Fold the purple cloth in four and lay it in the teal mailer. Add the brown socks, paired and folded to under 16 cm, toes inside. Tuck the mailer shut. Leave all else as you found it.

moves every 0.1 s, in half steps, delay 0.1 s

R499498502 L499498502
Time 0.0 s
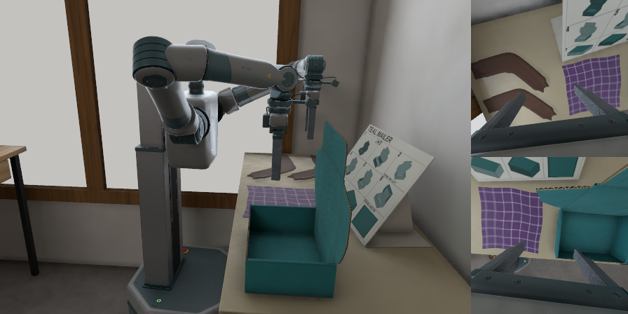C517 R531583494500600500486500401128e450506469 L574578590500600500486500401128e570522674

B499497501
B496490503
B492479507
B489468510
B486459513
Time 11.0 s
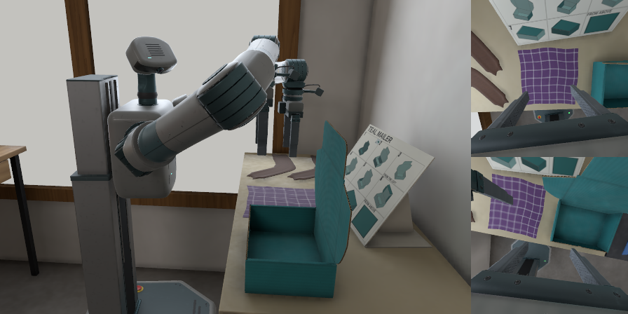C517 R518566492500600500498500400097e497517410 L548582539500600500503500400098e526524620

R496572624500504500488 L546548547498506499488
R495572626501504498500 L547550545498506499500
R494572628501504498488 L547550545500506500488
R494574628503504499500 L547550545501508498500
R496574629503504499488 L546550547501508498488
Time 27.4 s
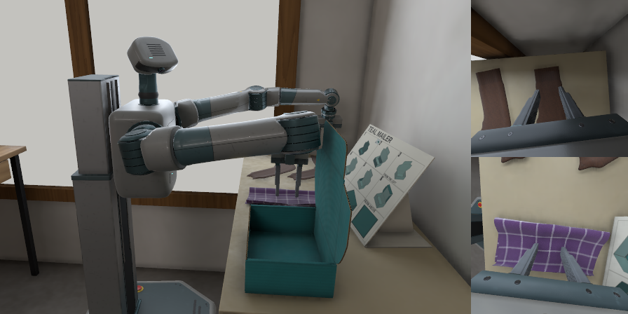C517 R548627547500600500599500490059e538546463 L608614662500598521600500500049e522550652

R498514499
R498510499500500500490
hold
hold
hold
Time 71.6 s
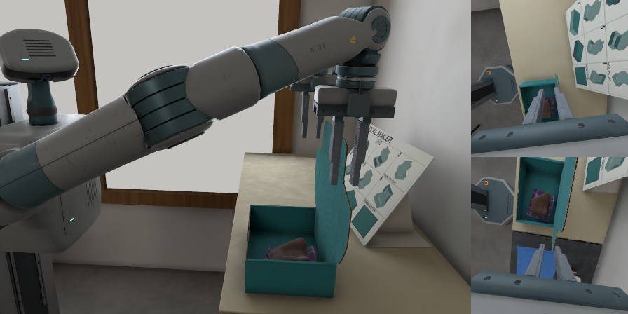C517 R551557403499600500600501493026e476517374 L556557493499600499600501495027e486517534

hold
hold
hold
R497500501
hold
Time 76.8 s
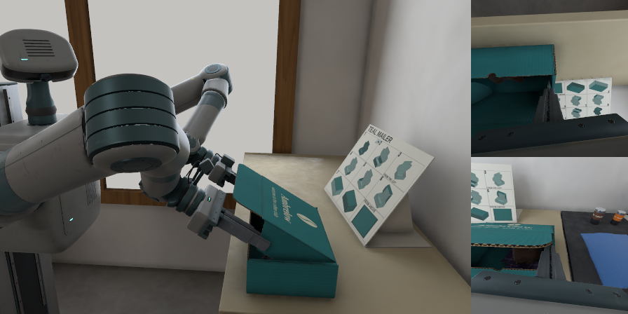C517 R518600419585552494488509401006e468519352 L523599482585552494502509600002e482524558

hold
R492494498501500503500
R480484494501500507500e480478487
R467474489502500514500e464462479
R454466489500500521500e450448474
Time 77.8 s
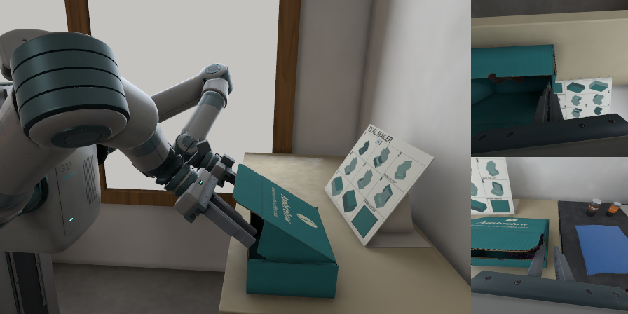C517 R509592412574567494485508401022e453508341 L523599482585552494502509600002e482524558

R549454445582548537500e416556388
R569456468586554538500e457552432
R581468500583558544500e503540477
R585478527579562548507
R586488543573564554500
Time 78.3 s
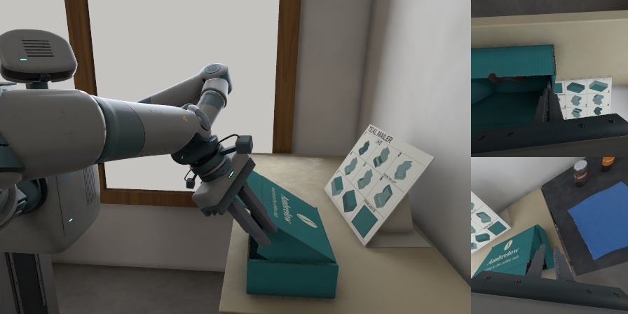C517 R519585402555583514450545426022e438517321 L523599482585552494502508600002e482524558

R584490551569564559523
R583494557563566560500
R579496560559566565521
R574500566552566568500
R566506573548566573523e597536591
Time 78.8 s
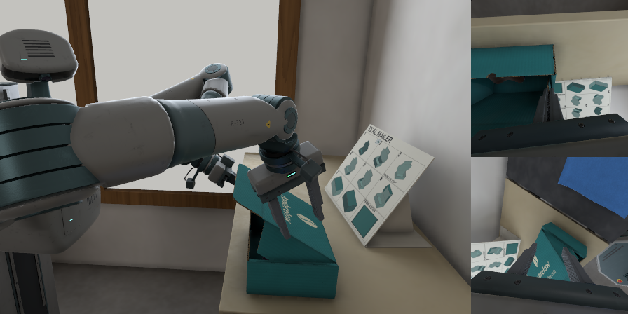C517 R536583411529589536409537482074e453523330 L523599482585552494502508600002e482524558

R557512580540566578500e594540601
R547516586534564581519e593544612
R538520590529562583500e591550620
R530524593523558582500e583556625
R526528593517550575500e577570624
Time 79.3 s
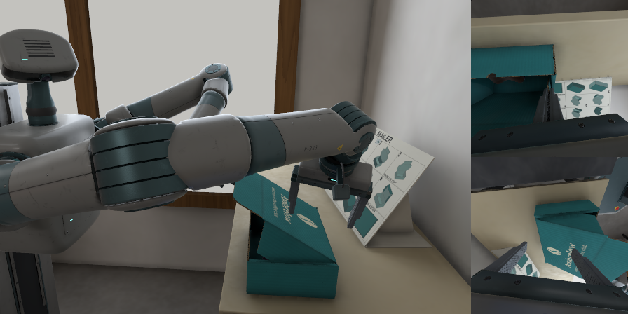C517 R548586427500584554407481531116e472530351 L523599482585552494502508600002e482524558

R521534593512538558500e565574613
R515546587506524535500e552568591
R508552574e533552562
R502550556e521538538
R495544536e511526517
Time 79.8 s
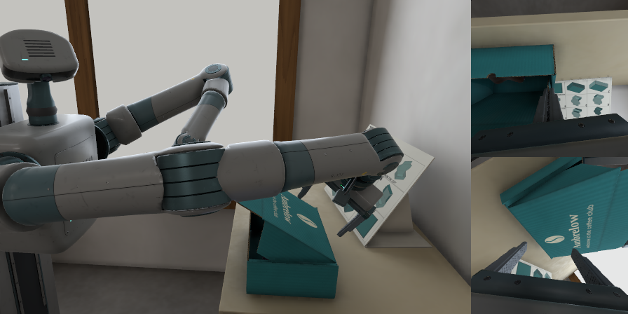C517 R553594445484577562432446549116e484543371 L523599482585552494502508600002e482523558

R485538519
R482530509 L500500500499498502520
R485518503500500500500
hold
hold
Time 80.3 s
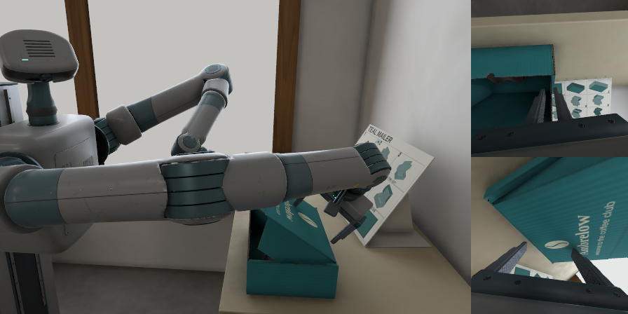C517 R551601450484576562432445549116e485546370 L523600482585552494501509600022e482524558

L491494500
L478484502501500507500
L463474506500500513500
L452466509500500521500e462450525
L450464521502500526500
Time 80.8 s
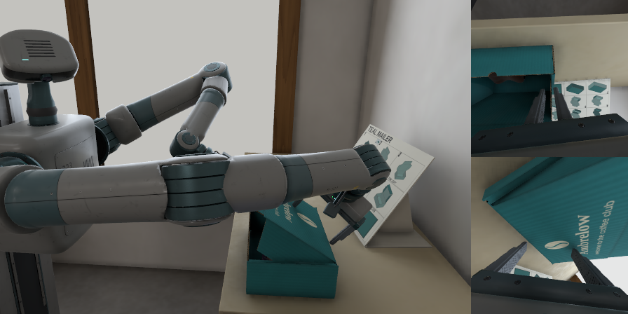C517 R551602450483576563433445549116e485546370 L521598482583555495501509600022e481521559

L461464549503500529500
L466460568504500536500
L461448570505502546500e403460603
L451430555504502556500e412466585
R498500499 L436416527506504566500e445482553
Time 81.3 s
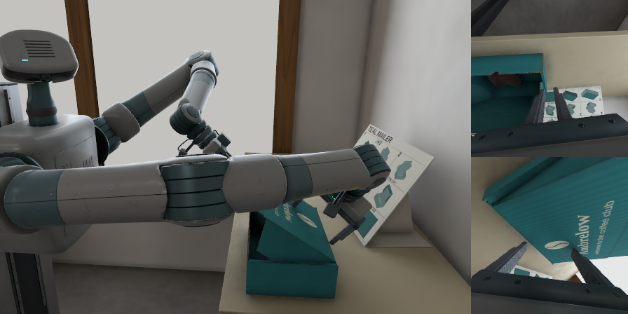C517 R551602450483576563433445549116e485546370 L513591492569572496499506600022e466512574

L422410493506506575500e490494506
L412410456508508583500e524484454
L409416419506508591500e554472402
L415426387509508595526
L432446363507508599500
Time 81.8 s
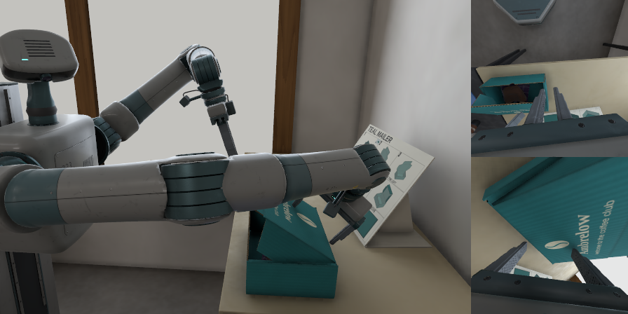C517 R551602450483576562432445549116e485546371 L498574491525597498500502600022e462507574

L452468346508508597532
L475490338505508593500
L495504346504508579506
L515520381503504554500
L528528422501502528500
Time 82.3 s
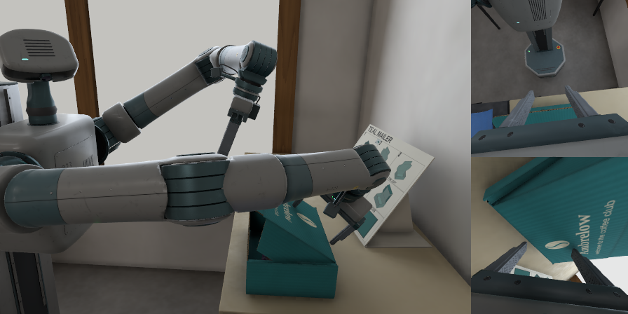C517 R551602450483576563432445549116e485546371 L490566461461592502505500600081e482511538

L522524462
hold
hold
hold
hold
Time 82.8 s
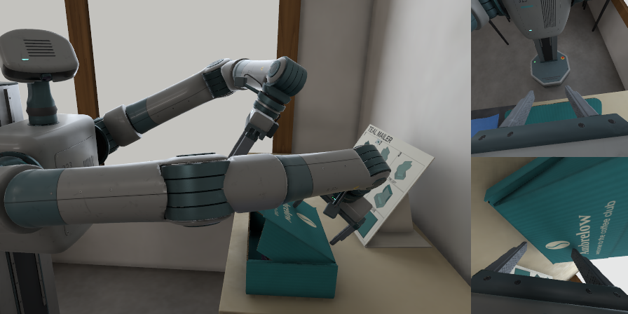C517 R551602450484576563432445549116e485546370 L494570451450586503506500600081e488518525

L510504498
L520510497
L520522497
L510536498
L496546500500500496500
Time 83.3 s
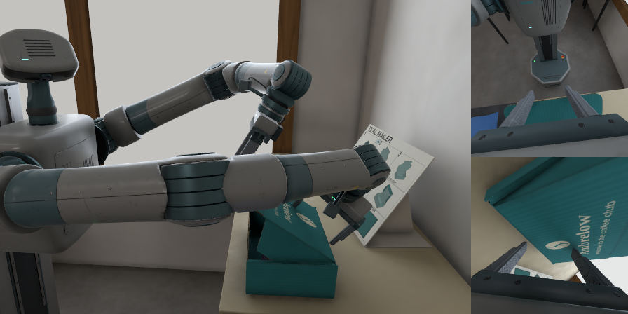C517 R551602450484576562432445549116e485546370 L497572451450586503506500600081e489520523

L487554502500500491500
L485560503499500484500e500506522
L487566502498500478500e498502526
L499572502498498474500e499502524
L509574500497498471500e500502522
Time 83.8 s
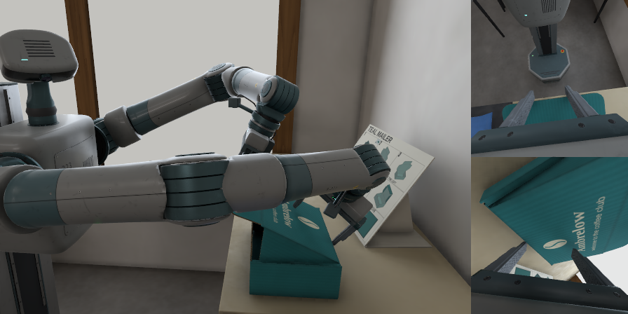C517 R551602450485577562431446549117e485546370 L494584451457590503507500600081e489521526

L521572500498498470500
L531570501497498467500
R486498506501500507507 L541564499498498465500
L544556498498498465500
R489498503 L547548497498498465500
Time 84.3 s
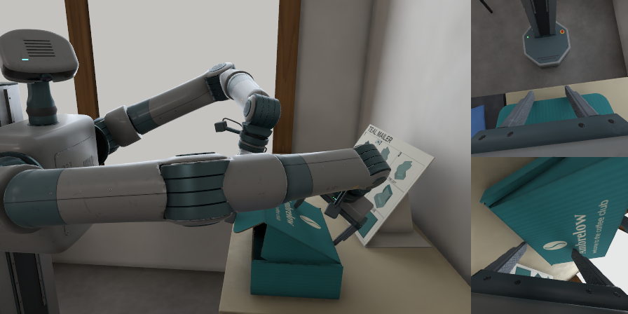C517 R552602450485577562431447549117e485546370 L498598451476597501506500600081e489521530

R490498502501500503500 L548540498497500467500
R492498503 L548530498498500470500
L544522498499500477500
L530512500499498484500
L516506499
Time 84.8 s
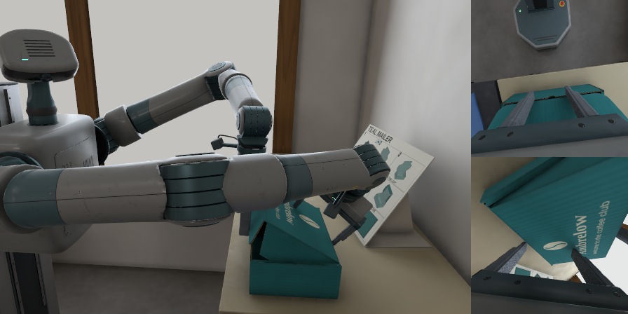C517 R551602450485577562431446549117e485546370 L507605450495600500506500600081e488521531

hold
hold
hold
R498506499 L508500502499500493500
R501514498 L513500500499502488500
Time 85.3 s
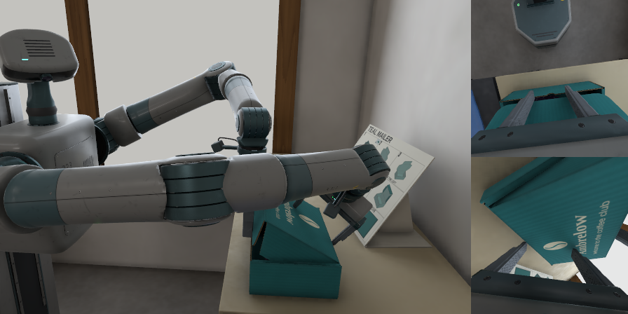C517 R551602450485577562431446549116e485546370 L509606450498600500506500600081e488520530

R502522496 L513500500499502484500
R501530498 L509500500499500481500
R499536497 L502500501499500481500
R498540499 L500498500499500481500
R496540500 L495496502499500481500
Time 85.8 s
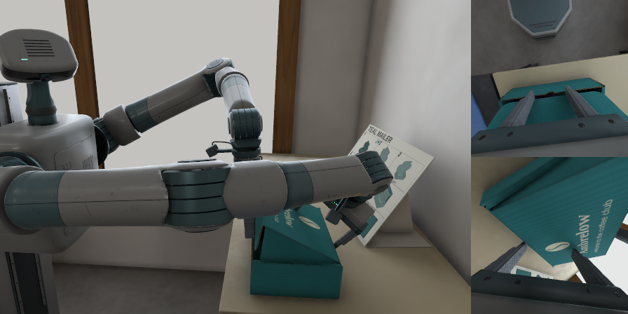C517 R552604449484575564432445548117e485548371 L510607450509600499507500600081e487518531

R495538502 L490494502499500481500
R495532502 L478486502499500484500
R495534502 L467472503499500488500
R496534503 L452442504499500497500e473456508
R497530501 L443414506500500504500
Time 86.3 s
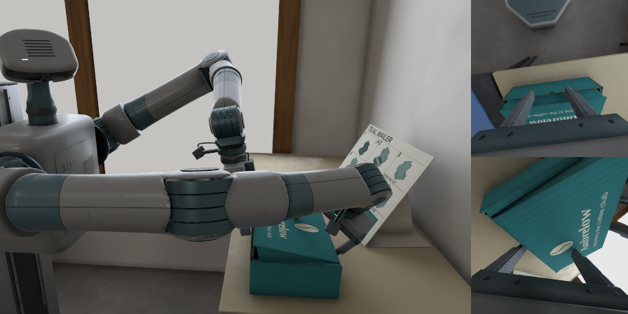C517 R552611449484576563432445549117e486552370 L507604450520598499507500600081e484513531

R497528501 L438392506502500510500
R497524501 L444388504501500512500
L462406503
R497508501 L478430502
R502492501 L490458502
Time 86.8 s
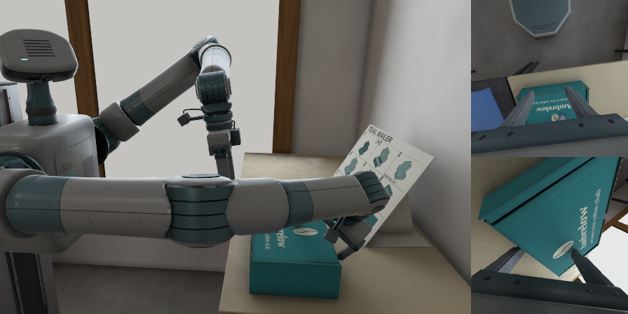C517 R552614449484576563432445549117e486554370 L497584451515599499507500600081e477503535

R507470499 L497480501501500503500
R512430499e503464529
R512390499
R506358501
R501348503
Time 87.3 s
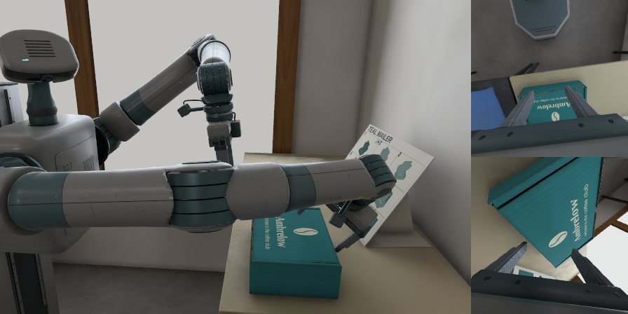C517 R554603449484576563432445549116e486550373 L497581451513599499507500600081e476501535

R497364501
R497394501
R497434501
hold
hold
